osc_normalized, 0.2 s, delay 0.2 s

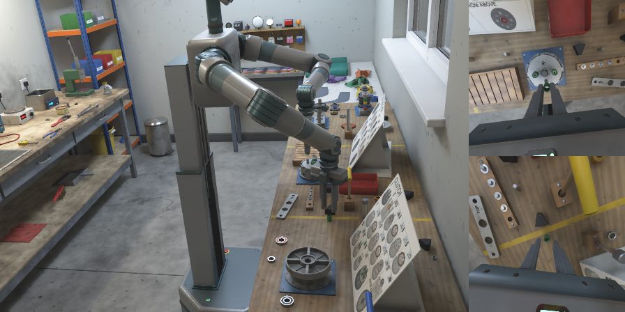R 517 -376 63, -1 1 -100, 87 -49 -1, 33. L 419 -2 142, -1 0 -100, 0 -100 0, 18. Base. Camera 543 -1889 953, -22 89 -40, 98 20 -10

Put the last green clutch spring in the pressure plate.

[-0.001, -0.002, -0.001, 0.000, 0.000, 0.000, 0.49, -0.001, -0.002, 0.000, 0.000, 0.000, 0.000, 0.87, 0.000, 0.000, 0.000]
